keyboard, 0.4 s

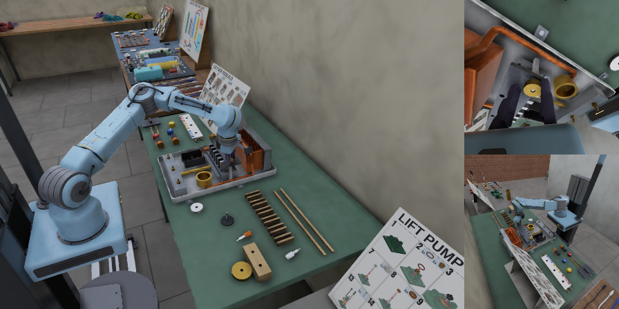R -32 668 922, -1 100 0, -40 0 -92, 35. Base. Camera 772, -2 57 82, 100 3 0

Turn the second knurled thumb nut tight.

> d6 f2 s4 q33
